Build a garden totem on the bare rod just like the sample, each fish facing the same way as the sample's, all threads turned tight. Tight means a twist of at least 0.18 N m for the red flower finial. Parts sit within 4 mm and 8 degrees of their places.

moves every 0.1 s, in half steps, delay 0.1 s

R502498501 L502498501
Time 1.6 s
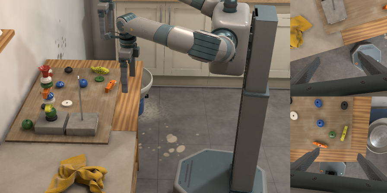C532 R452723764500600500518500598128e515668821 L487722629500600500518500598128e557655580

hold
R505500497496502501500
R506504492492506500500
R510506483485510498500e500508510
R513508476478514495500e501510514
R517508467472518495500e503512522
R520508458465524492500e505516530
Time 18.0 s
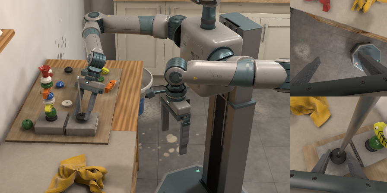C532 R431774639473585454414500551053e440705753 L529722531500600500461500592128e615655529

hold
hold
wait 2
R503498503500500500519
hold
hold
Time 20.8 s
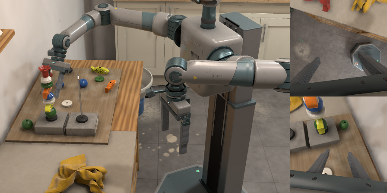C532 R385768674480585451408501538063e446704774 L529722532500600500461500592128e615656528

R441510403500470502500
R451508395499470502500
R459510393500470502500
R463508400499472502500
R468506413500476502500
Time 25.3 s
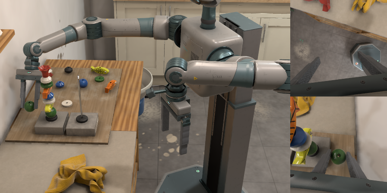C532 R373764652494585447401499510051e439704747 L530722531500600500461500592128e615656528

R538450604
R543446599500504500500
R553440588500506500500e529466600
R562436575500508500500
R574430556500510498500
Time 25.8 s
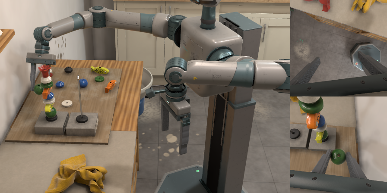C532 R382753671492585447401499514051e445698770 L529722531500600500461500592128e615656528

R581426535500512498500
R588426513500514498500
R591426494500516498500
R592430479500516498500
R591432469500516498500
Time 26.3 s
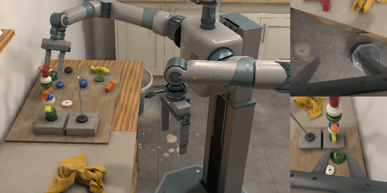C532 R397739675487585448403499523051e450692781 L529722532500600500461500592128e615656529

R590432465500514500500e503456495
R590432463500514500500e501452489
R590432463500514500500e500450485
R590434463500516498500e499452480
R590432463500516498500e498450474
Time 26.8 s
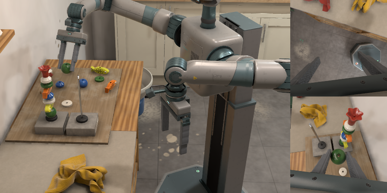C532 R417724666481585450406499535051e452681781 L530722531500600500461500592128e615656528

R590432463500516498500e498444467
R590432463500516500500
R587434460500516500500
R571438447500516500500
R547444433500514500500
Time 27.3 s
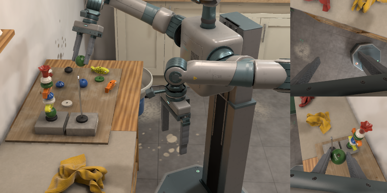C532 R434712659475585453411499545051e451671776 L530722531500600500461500592128e615655528

R510462415500512500500
R477480409498510500500e480472404
R462506421e480492420
R465524443498504500500
R480524470
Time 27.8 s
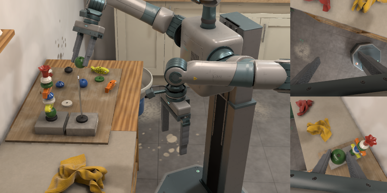C532 R433707642472585455415500552051e448663758 L529722531500600500461500592128e615655528

R491514490
hold
hold
hold
hold
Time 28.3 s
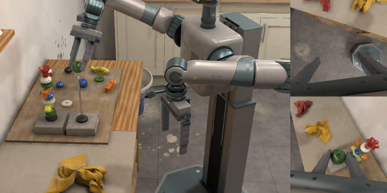C532 R431710639472585455415500553051e447664754 L530722531500600500461500592128e615655528

hold
hold
R501498504
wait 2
R500510502
R500522500
R500530500
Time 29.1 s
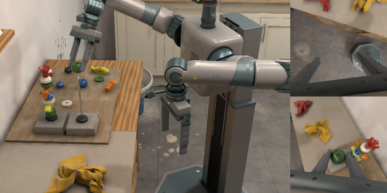C532 R431712639472585455415500553051e446665754 L530722531500600500461500592128e615655528

R500528500
R500532502
R501540504
R501566504
R501590504e487544499
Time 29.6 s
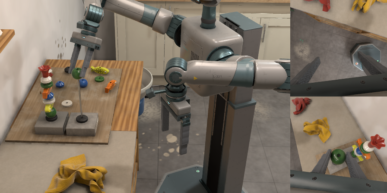C532 R431720638472585455415500553051e445670754 L530722531500600500461500592128e615655528

R500610502e485554498
R500616502e484560496
R500618502e484566494
R501618504e485568498
R501618504e486570495
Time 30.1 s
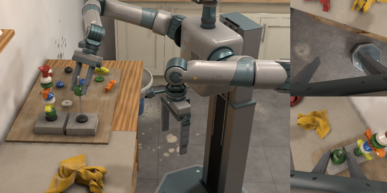C532 R431744638472585455415499553051e442682753 L530722531500600500461500592128e615656528

R501616504e488570495
R501608504e490568494
R501596504e493562489
R501572504e496548491
R501548504
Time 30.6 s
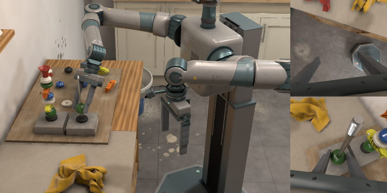C532 R431766638472585455415500553051e440695752 L530722531500600500461500592128e615656528

R500524502
hold
hold
hold
R501498504500500500522
hold
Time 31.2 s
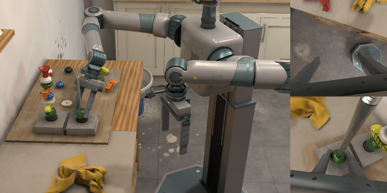C532 R431769638472585455415500553051e440697752 L530722531500600500461500592128e615656528

hold
hold
R506496507
R522490532500494500500
R540484562500486500500
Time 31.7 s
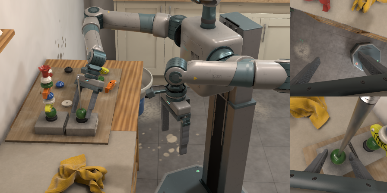C532 R432769639472585455415500552073e440697753 L529722531500600500461500592128e615656528

R558478593500476500500
R565476612498470500500e541484622
R558480624500464500500
R544488627500460498470
R523498626500454498500
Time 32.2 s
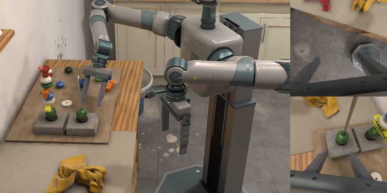C532 R442765659480584450407499536073e446695773 L530722531500600500461500592128e615656528

R508504624500452498500
R496508623500450500500
R493508621500452500500e574510599
R493508621500450500500
R493508619500450500500
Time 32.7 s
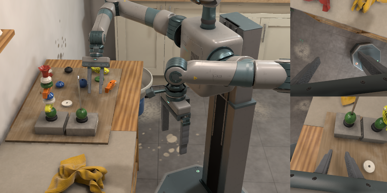C532 R442766687500584446400500499043e465696804 L529722531500600500461500592128e615656528

R493510621502450500500
R493510621500450500500
R493508621500450500500
R493510621500450500500
R493508621500450502500
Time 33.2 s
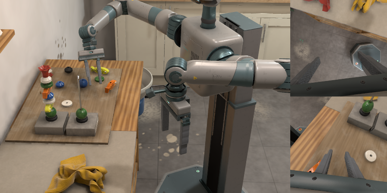C532 R441769709517584449405500468043e474700814 L529722532500600500461500592128e615656528

R494510623500450502500e523502517
R494510623502450501500e517500510
R492510626502450500500e507500504
R492510624502450500500e502502501
R490508626502450500500
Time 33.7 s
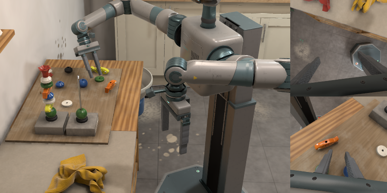C532 R439771738535584459425500434043e480701818 L529722532500600500461500592128e615655528

R490508626500450502500
R490510626500450502500
R488510627502450501500
R488510625502452501500
R489508614502456501500
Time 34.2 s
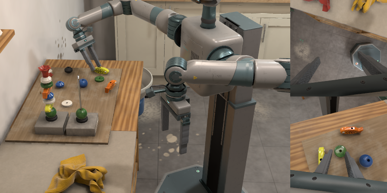C532 R436773761546584472449499414043e480702819 L529722532500600500461500592128e615655528

R491506595502462501500e490496492
R495504563502474501500e490494492 Le496494501
hold
hold
hold
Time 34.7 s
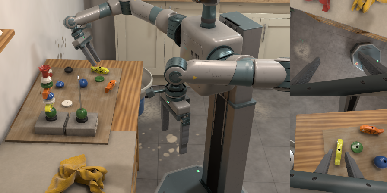C532 R435774776550585482468499405043e479701818 L529722532500600500461500592128e615655528

hold
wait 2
R501498498
R503498495
hold
hold
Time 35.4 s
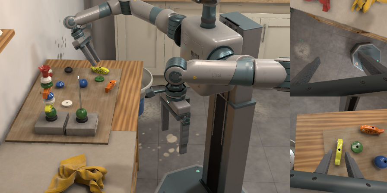C532 R435774776550585483468500405043e479701818 L529722532500600500461500592128e615655528

hold
hold
R516518496
R527538491
R536554489
R534554489
